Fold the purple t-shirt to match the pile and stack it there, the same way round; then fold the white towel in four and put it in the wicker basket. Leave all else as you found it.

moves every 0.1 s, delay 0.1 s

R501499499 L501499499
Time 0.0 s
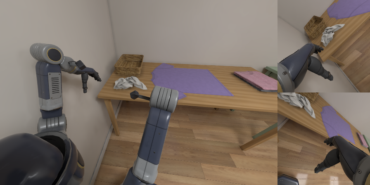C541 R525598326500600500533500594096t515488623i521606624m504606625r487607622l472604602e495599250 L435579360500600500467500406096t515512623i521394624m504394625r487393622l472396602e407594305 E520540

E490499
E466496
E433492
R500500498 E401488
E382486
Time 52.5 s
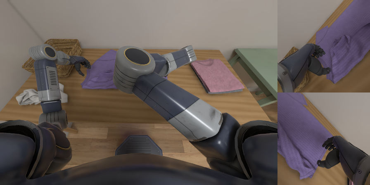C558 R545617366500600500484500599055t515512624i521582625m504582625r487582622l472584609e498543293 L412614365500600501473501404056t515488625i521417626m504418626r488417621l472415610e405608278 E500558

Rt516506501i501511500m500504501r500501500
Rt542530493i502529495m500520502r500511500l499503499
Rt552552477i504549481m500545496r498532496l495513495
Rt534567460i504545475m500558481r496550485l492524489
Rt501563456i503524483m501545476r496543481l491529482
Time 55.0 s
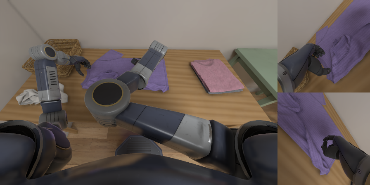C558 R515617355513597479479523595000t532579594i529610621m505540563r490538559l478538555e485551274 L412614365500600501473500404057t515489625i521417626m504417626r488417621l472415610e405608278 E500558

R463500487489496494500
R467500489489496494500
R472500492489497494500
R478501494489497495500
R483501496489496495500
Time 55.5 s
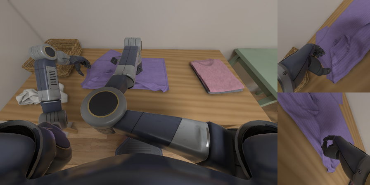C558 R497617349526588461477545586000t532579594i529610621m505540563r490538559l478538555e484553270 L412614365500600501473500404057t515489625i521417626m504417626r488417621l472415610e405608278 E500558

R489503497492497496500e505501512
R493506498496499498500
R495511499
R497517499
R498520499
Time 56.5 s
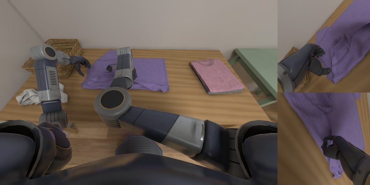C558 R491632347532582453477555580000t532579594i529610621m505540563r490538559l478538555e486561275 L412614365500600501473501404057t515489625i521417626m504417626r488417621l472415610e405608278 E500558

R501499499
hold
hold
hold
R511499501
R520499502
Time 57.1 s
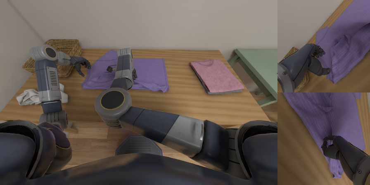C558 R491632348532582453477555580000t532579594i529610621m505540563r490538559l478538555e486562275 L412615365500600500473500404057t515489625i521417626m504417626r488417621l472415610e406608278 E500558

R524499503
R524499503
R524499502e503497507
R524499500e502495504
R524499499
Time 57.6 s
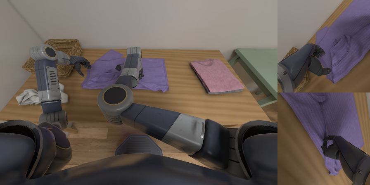C558 R504631349532582453477555581000t532579594i529610621m505540563r490538559l478538555e487561278 L412614365500600500473500404057t515489625i521417626m504417626r488417621l472415610e405608278 E500558

R524499499
R524500499
R523500498
R523500498
R524499499e504499507
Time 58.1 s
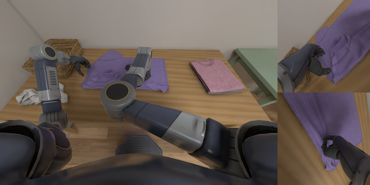C558 R516632349532582453477555580000t532579594i529610621m505540563r490538559l478538555e488560280 L412614365500600501473500404057t515489625i521417626m504417626r488417621l472415610e405608278 E500558

R524499499e504498507
R523500498e504497507
R523500498
R522499498
R514499498
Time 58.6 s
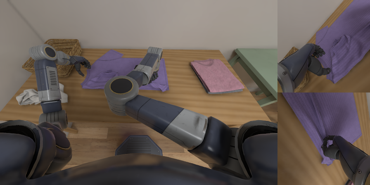C558 R529632349532582453477555581000t532579594i529610621m505540563r490538559l478538555e490560284 L412614365500600501473500404057t515489625i521417626m504417626r488417621l472415610e405608278 E500558

hold
hold
hold
R507500501501499500500
R515500504
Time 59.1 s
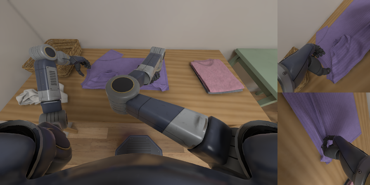C558 R531632349532583454477554581000t532579594i529610621m505540563r490538559l478538555e491560285 L412614365500600501473500404057t515489625i521417626m504417626r488417621l472415610e405608278 E500558

R519500505
R518500505
R518500504e508498511
R518500504e509498512
R518499504e510499513
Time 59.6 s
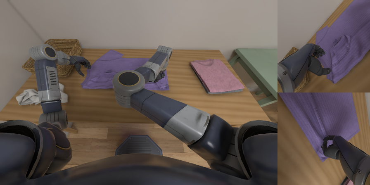C558 R540632352532583454476554581000t532579594i529610621m505540563r490538559l478538555e494560290 L412614365500600501473500404057t515489625i521417626m504417626r488417621l472415610e405608278 E500558

R519499504
R520499504
R520500504
R520500503
R520499503
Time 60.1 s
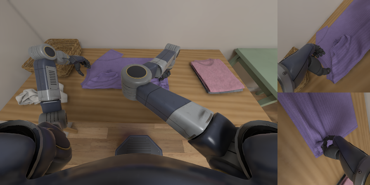C558 R551631355532583454476554581000t532579594i529610621m505540563r490538559l478538555e499559296 L412613365500600501473500404057t515489625i521417626m504417626r488417621l472415610e405608278 E500558

R520499503
R520500503e511499510
R519500503e512499511
R519499503e512499510
R520499503e513501510
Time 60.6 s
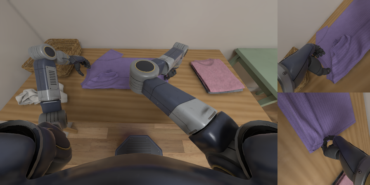C558 R561631357532583454476554581000t532579594i529610621m505540563r490538559l478538555e505559302 L412613365500600500473500404057t515489625i521417626m504417626r488417621l472415610e405608278 E500558

R521499503e514501511
R523499502e516500512
R524497503e517499512
R523495504
R522495503
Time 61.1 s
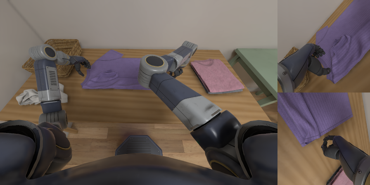C558 R573631359532583454476554581000t532579594i529610621m505540563r490538559l478538555e513559308 L412614365500600501473500404057t515489625i521417626m504417626r488417621l472415610e405608278 E500558

R518490503
R515487502
R513482502
R511477503
R509472503e509485504
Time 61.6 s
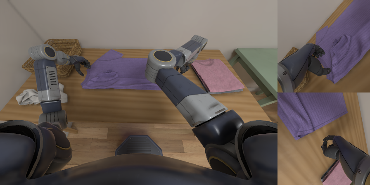C559 R581624361532583454476554581000t532579594i529610621m505540563r490538559l478538555e519557312 L412614365500600501473500404057t515489625i521417626m504417626r488417621l472415610e405608278 E500558

R506472502e507486503
R503482501e505491502
hold
R501500499
hold
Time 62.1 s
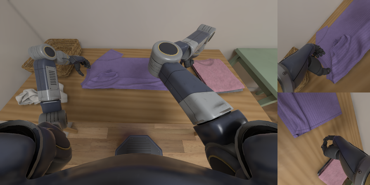C558 R583614362532583454476554581000t532579594i529610621m505540563r490538559l478538555e522551313 L412613365500600501473500404057t515489625i521417626m504417626r488417621l472415610e405608278 E500558

Rt500499500
Rt500493508i499499501m500499505r500500501
Rt497473523i496498502m500499522r500495511l501498503
Rt490439531i494496503m500526552r499509545l502497526
Rt488429521i494496502m499559553r497547561l498520549
Rt486441505m499557533r498565546l493560544
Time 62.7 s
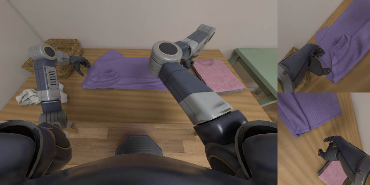C558 R583614362532583454476554581029t527536624i524608623m505551607r490537592l480533573e522551313 L412613365500600501473500404057t515489625i521417626m504417626r488417621l472415610e405608278 E500558

Rt491466496m499535508r499557515l493566519
Rt495484496i499500500m500518500l498540498
Rr500512498l500515494
Rl500506497
R501498499m500501500 L501498499
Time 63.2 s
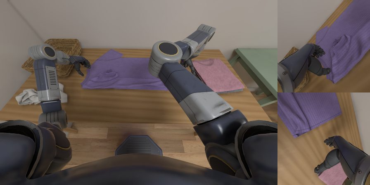C558 R583614362532583454476554581096t515488623i521606624m504606625r488606622l473600604e522551313 L412613365500600501473500404057t515489625i521417626m504417626r488417621l472415610e405608278 E500558

R501493499e501496501 L501493499e498491500
R501487499e501489501 L501486499e498484500
R501486498e501486501 L500484499e500483500
R500490498e501490501 L501489499e501489501
R500496499
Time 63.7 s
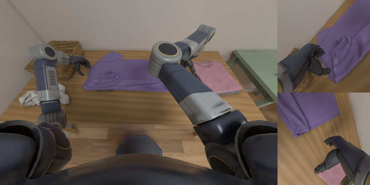C558 R583614362532583454476554581096t515488623i521606624m504606625r488607622l472604602e522552313 L411614365500600501473501404057t515489625i521417626m504417626r488417621l472415610e404608278 E500558

hold
hold
hold
hold
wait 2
R502500499500501500500
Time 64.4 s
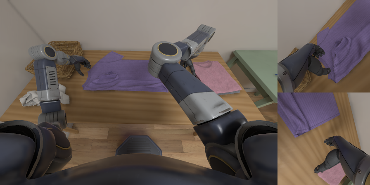C558 R583614362532583454476554581096t515488623i521606624m504606625r488607622l472604602e522551313 L412614365500600501473500404057t515489625i521417626m504417626r488417621l472415610e404608278 E500558

R504500499501503501500
R506499499503506502500e505507503
R507498500504509502500e506511504
R508499500504510503500e506511503
R509498501505512504500e507513504
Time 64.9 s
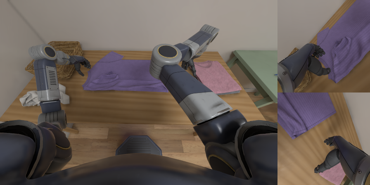C558 R585614363525585455484550585096t515488623i521606624m504606625r488607622l472604602e523554313 L412614365500600501473501404057t515489625i521417626m504417626r488417621l472415610e404608278 E500558

R511496502507514504500e509517504 Le500499501
R512495503508515505500e509517503
R513494504509516505500e512518504
R513492506510516506500e513521503
R512490507511516507500e516523503
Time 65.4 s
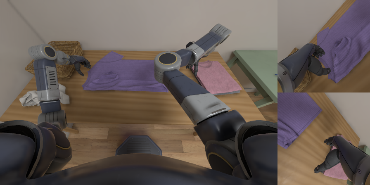C559 R590612365506593463505536593096t515488623i521606624m504606625r488607622l472604602e527562315 L412614365500600501473500404057t515489625i521417626m504417626r488417621l472415610e404608278 E500558

R511488508511515507500e518526502
R509485509512514508500e518524501
R505484510513512509500e518526499
R501482510513510509500e519526498
R497482509512508509500e520527496
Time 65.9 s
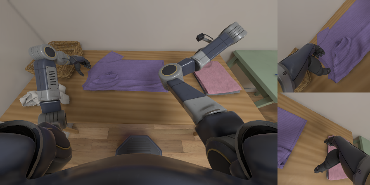C558 R594605372485598486525517595096t515488623i521606624m504606625r488607622l472604602e536575316 L412614365500600500473500404057t515489625i521417626m504417626r488417621l472415610e404608278 E500558

R492482508511505509500e521528494
R486483507511500509500e522528492
R481485506510496509500e523526491
R475487504508492507500e523525489
R470491502507487505500e523524488
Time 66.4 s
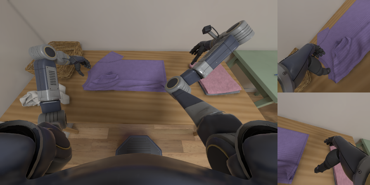C558 R586596377470595505525503597096t515488623i521606624m504606625r488607622l472604602e547591312 L412614365500600501473500404057t515489625i521417626m504417626r488417621l472415610e404608278 E500558

R465495500506482502500e524522487
R464499498506477498500e524520487
R465504498506473494500e524516488
R468508499508469491500e524512489
R472510501510468489500e524508490
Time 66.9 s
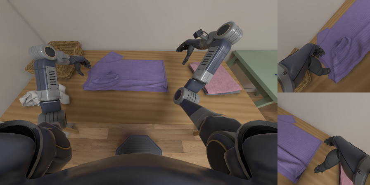C558 R566595377472596502484493598096t515488623i521606624m504606625r488607622l472604602e560602305 L412613365500600501473500404057t515489625i521417626m504417626r488417621l472415610e404607278 E500558

R478512503511468487500e523505491
R482515505513467486500e522502492
R486517506514468486500e522501492
R490519506514471487500e521500493
R492521505513473488500e520500493
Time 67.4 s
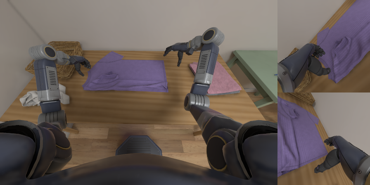C558 R556604380494599513428486569096t515488623i521606624m504606625r488607622l472604602e573605300 L412614365500600501473500404057t515489625i521417626m504417626r488417621l472415610e404608278 E500558

R494521504512475490500e518499493
R496521503511478492500e517498493
R497521502509481493500e515498493
R498521500508483495500e513499494
R499519499507485496500e512499494
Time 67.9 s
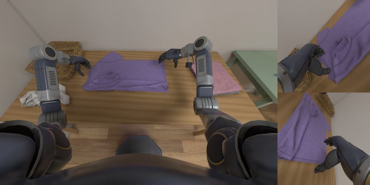C558 R553616383501595531405491530096t515488623i521606624m504606625r488607622l472604602e582605295 L412614365500600501473500404057t515489625i521417626m504417626r488417621l472415610e404608278 E500558

R499518499506488497500e510499495
R500515499506490497500e508499496
R501513498505492498500e507499497
R501510498503493499500e506498498
R501507498502495499500e504498499
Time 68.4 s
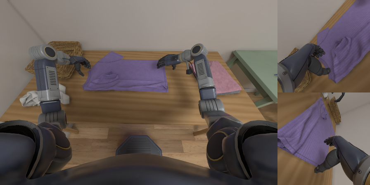C558 R553625383498591541401494509096t515488623i521606624m504606625r488607622l472604602e588605292 L412614365500600501473500404057t515489625i521417626m504417626r488417621l472415610e404608278 E500558

R500504499e502499500
R500502499501499500500
hold
R501499499500500500500
hold
hold
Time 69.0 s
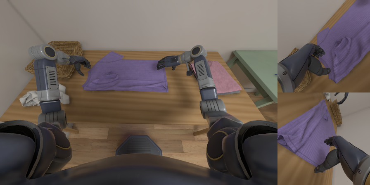C558 R553626383498591542400495505096t515488623i521606624m504606625r488607622l472604602e589605292 L412614365500600501473500404057t515489625i521417626m504417626r488417621l472415610e404607278 E500558

Rt500502501i500498501m500498500r500498500l500499501 L504501503501504501500m500499500
R500499498t500504502i500496502m500496500r500496500l500498501 L509503508503507503500r500499500l500499500
Rt500503501l500498501 L513504511504510504500
Rt500505501i500495501m500497500 L514505512504512504500t500501500i500499500m500499500
R500499499t500505501i500498500m500499500r500497500l500498501 L515506514505513504500
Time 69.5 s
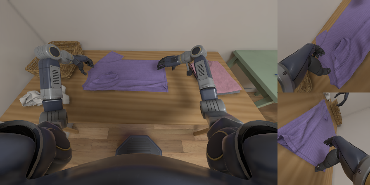C558 R553626383498591542400495505096t515491624i521602625m504603625r488603622l472602604e589605291 L415615369496600505461503408058t515489625i521417626m504417625r488416621l472414610e405607279 E500558

Rt500512502i500495501m500498500r500494500l500496502 L516506516506514504500t500501500i500499500r500499500l500499500
Rt500503500i500497500m500495500r500496500l500498501 L518507517506515505500
Rt500502499i500496500r500496500l500495502 L519507517506515505500t500501500i500499500m500499500
Rt500500499i500498499m500495500r500496500l500496502 L519507518506516505500
Rt500503499i500497499m500495500l500494503 L518507518507516506500t500502500i500499500m500499500r500499500l500499500
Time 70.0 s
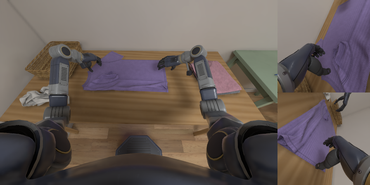C558 R553626383498591542400495505082t515499625i521595626m504597625r488597622l472597606e589605291 L425619379490598517437507423060t515490625i521416626m504416625r488415621l472413610e408606284 E500558

Rt500504500i500497500m500495500r500496500 L518507518507516505500
Rt500505500i500495500m500495500r500496500l501495502 L518507518507516505500i500499500m500499500r500499500
R499499498t500505500i500495500m500495500r500496500 L517507517506515505500
Rt500505500i500495500m500495500r500496500l500496501 L516507515505514505500i500499500m500499500r500499500
Rt500504500i500495500m500495500r500496500 L515506514505513504500
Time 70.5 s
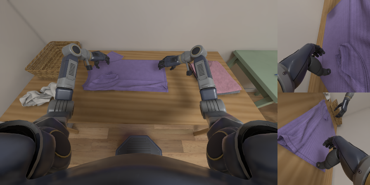C559 R552626382498591542400495505068t515506624i521589625m504589625r488590622l473590609e589605291 L434624390488594531416507446063t515492625i521415626m504415625r488414621l472412610e411603290 E500558

Rt500507500m500498500r500494500l500497500 L514505513505512504500t500501500i500499500m500499500l501499500
Rt500503500i500497500m500497500r500498500l500498500 L512504511505511503500
Rt500508500i500495500m500497500r500497500 L509503509504509503500
Rt501518498i500490499m500493499 L505502505
Rt500498500i501500500m500499500 L502500501501501500500l499498499
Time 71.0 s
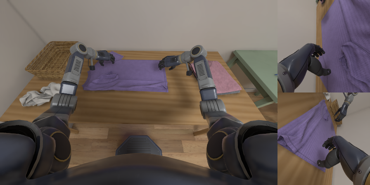C559 R553626382498591542400495505053t516515624i521581625m504583625r488585622l472586609e589605291 L440626397488591541407504464064t515493625i521414626m504414625r488413621l473412610e414600296 E500558

Rt499492500i500504500
hold
Ll499496499
hold
Ll499497499
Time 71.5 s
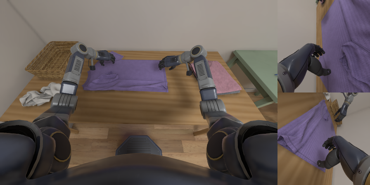C559 R553626382498591542400495505057t515511624i521583625m504583625r488584622l472586609e589605291 L441626397489590541407505464064t515493625i521414626m504414625r488413621l473412609e415600296 E500558

L499500498l500501500
Ll500501500
hold
hold
B502501499
B510505498
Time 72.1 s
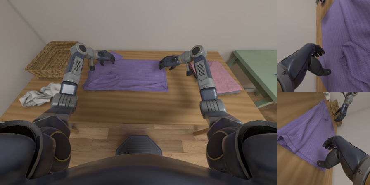C559 R553626382498591542400495505057t515511624i521583625m504583625r488584622l472586609e589605291 L440626397489590541407505464064t515493625i521414626m504414625r488413621l472411609e415600296 E500558

R499500499 L500500500 B520509496
B530514493
B538518491
B544521490
B548523489
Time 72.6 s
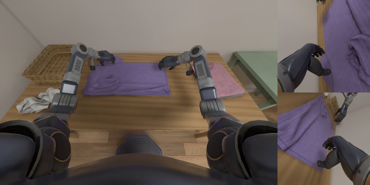C558 R552626383498591542400495505057t515511624i521583625m504583625r488584622l472586609e588605292 L440627398489590541407505464064t515493625i521414626m504414625r488413621l472411609e414600297 E500558

B549523489
B548523489
B546521489
B541519490
B533516493
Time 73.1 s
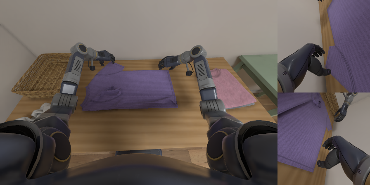C559 R552626382498591542400495505057t515511624i521583625m504583625r488584622l472586609e589605291 L440627397489590541407505464064t515493625i521414626m504414625r488413621l472411609e415600296 E500558

B524512495
B515507496
hold
hold
hold
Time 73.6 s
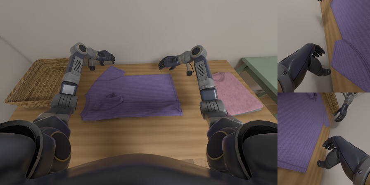C559 R553626381498591542400495505057t515511624i521583625m504583625r488584622l472586609e590605290 L441627396489591541407505464064t515493625i521414626m504414625r488413621l472411609e415600295 E500558

hold
hold
hold
hold
hold
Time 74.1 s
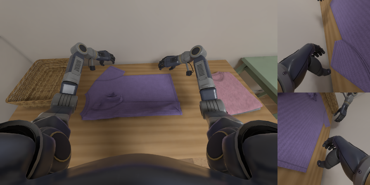C559 R552626382498591542400495505057t515511624i521583625m504583625r488584622l472586609e589605291 L440627397489591541407505464064t515493625i521414626m504414625r488413621l472411609e415600296 E500558

hold
hold
R501504502 L500503503
R503508505t500499500 L499507507
R504511507 L499510510
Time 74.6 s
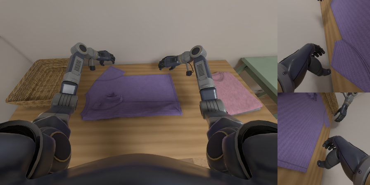C558 R553627383498591542400495505057t515511624i521583625m504583625r488584622l472586609e589605291 L440627398489590541407505464064t515493625i521414626m504414625r488413621l472411609e415600297 E500558

R504513507i500501500m500501500r500501500l500501500 L499512511
R504515507 L499514510
R503516507t500499500 L499516509
R503517506i500501500 L500517508
R502518505 L499517506501501499500
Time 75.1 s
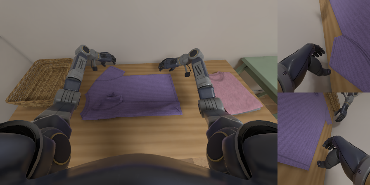C559 R555635387497591542400495505059t515510624i521584625m504584625r488584622l472587609e587604293 L440635404489591541407505464064t515493625i521414626m504414625r488413621l472411609e419597300 E500558

R501517503500500501500 L499517504
R500516502 L499517502500500500500
R500514501 L500514501
R500512500 L500511500
R500506499 L501507499
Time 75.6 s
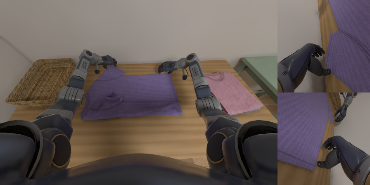C559 R555644389497591542400494505060t515509624i521584625m504584625r488584622l472587609e585605294 L439644407490591541406506465064t515493625i521414626m504414625r488413621l472411609e422597303 E500558

R499501499
L500499498
hold
hold
hold
R501501497 L500501498
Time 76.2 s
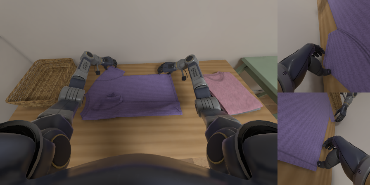C559 R555646390497591542400494505060t515509624i521584625m504584625r488584622l472587609e584605294 L440646407490591541406506465064t515493625i521414626m504414625r488413621l472411609e423597303 E500558

R501506495 L500505496
R500508495 L501505495
R499506497
R500504498 Lt500499500m500501500r500505500l500505500
Rt502500500 L500501499t501494500i500502500m500502500
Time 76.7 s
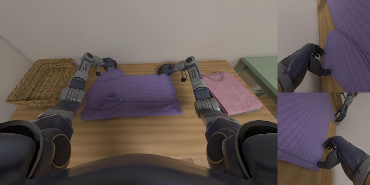C558 R555648389497590543400494505060t513509624i521584625m504584625r488584622l472587609e584607293 L440648406490590541406506465064t515493625i521414626m504414625r488413621l472411609e423598302 E500558

Rt503500501 L500501499t501490500i500505500m500503500
Rt504500501 L501501499t501492500m500503500r500502500l500502500
Rt503504500i500498500m500499500r500494500l500494500 L501502499t501487498i500508499m500506499r500504500l500504500
R500504499t503510500i500495500m500498500 Lt501491499m500506499r500505500l500505500
Rt503516499i500492500m500496500 Lt502495500m500505500r500506500l500506500
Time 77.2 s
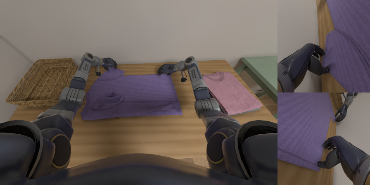C558 R555648389497590543400495505059t512510624i521583625m504583625r488581622l472583610e584607293 L440648406490590541406506465046t514481624i521421625m504420625r488421621l472419609e423598303 E500558

R500503499t504517498i500491499m500495499r500497500l500498500 Lt501499500i500503500m500505500r500507500l500506500
Rt504516498i500490499m500494499r500496500l500496500 Lt501500500m500503500r500504500l500504500
Rt503508499m500494499r500494500l500494500 Lt501504500i500499500m500499500r500498500l500498500
Rt501501500i501495500m500496500r500494500l500494500 Lt501508500i500496500m500495500r500492500l501494500
Rt501497501m500497500r500494500l500495500 Lt501509501i500495501m500494501r500491500l501494500
